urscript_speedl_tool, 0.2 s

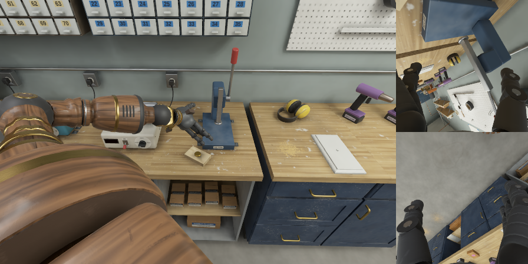R 534 323 -86, 0 100 0, -69 0 72, 126, tips 0 -75 145, 23 74 147, 0 74 147, -23 74 147. L 4 520 700, 57 54 62, -38 -50 78, 126, tips 0 76 145, 23 -102 129, 0 -74 147, -23 -102 129. Camera 1622, 0 64 76, 100 0 0

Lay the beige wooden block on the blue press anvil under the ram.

speedl(in_tool([0.000, 0.000, 0.000, 0.00, 0.00, 0.00]), a=5) # right
rq_move(0) # right
set_thumb([0.000, 0.000, 0.000]) # right
set_index([0.000, 0.000, 0.000]) # right
set_middle([0.000, 0.000, 0.000]) # right
set_ring([0.000, 0.000, 0.000]) # right
speedl(in_tool([0.092, -0.058, 0.010, -0.01, 0.43, -0.60]), a=5) # left
rq_move(0) # left
set_thumb([0.000, 0.000, 0.000]) # left
set_index([0.000, 0.000, 0.000]) # left
set_middle([0.000, 0.000, 0.000]) # left
set_ring([0.000, 0.000, 0.000]) # left
